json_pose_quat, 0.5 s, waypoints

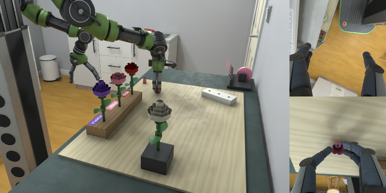R 533 86 883, 0 0 -100, -16 -99 0, 26, tips 0 -23 146, 12 20 147, -12 21 147. L 141 221 868, 15 0 -99, -99 0 -15, 126, tips 0 75 145, 12 -74 147, -12 -74 147. Base. Camera 481 -947 1308, -1 91 -42, 100 1 0
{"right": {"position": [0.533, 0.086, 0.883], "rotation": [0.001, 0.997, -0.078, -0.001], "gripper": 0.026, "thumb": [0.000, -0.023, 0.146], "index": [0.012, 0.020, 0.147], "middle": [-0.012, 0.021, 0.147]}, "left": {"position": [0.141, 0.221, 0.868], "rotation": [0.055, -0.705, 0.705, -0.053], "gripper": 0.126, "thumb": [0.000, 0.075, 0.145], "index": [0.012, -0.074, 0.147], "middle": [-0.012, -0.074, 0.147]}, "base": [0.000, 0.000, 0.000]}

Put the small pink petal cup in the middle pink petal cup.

{"right": {"position": [0.530, 0.058, 0.944], "rotation": [0.001, 0.991, -0.136, 0.001], "gripper": 0.011, "thumb": [0.000, -0.019, 0.145], "index": [0.012, 0.017, 0.146], "middle": [-0.012, 0.017, 0.146]}, "left": {"position": [0.142, 0.221, 0.868]}}
